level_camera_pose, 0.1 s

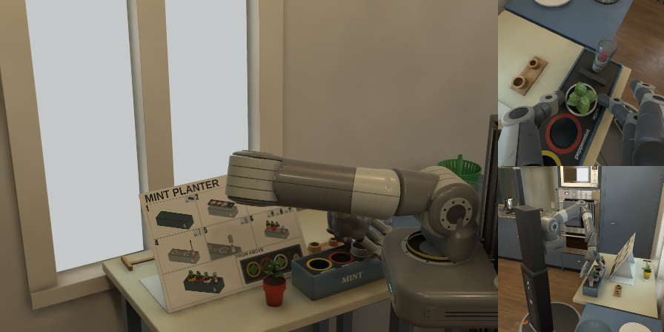R 282 968 1865, 34 80 49, 82 0 -57, 58, tips 0 -42 175, 30 95 176, 0 40 178, -30 94 176. Base. Camera 1060, 0 37 93, 100 1 0
R570742716534580549582500443058t500500500i500500500m500500500r500500500 B500500500

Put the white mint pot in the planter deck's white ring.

R570736716534580549582500443069t500493500i500516491m500507500r500516492
